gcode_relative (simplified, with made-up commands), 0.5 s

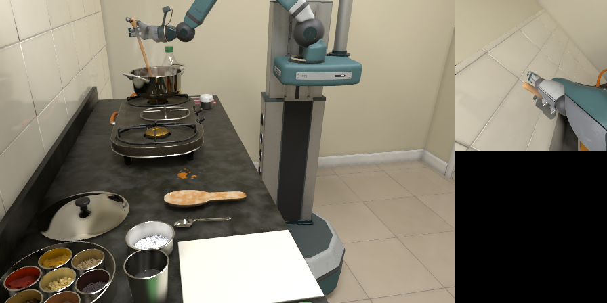R -19 -698 1190, 47 -89 -1, -88 -46 -13, 0, tips 64 96 80, 23 46 56, 5 45 54. Base. Camera 1446 -395 1343, -91 6 -41, 7 100 0

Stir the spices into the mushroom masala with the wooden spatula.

G91 G1 X-48.2 Y29.4 Z0.0 A-0.1 B0.1 C-4.3 S0.0
M100 (thumb) -5.9 2.6 -1.2
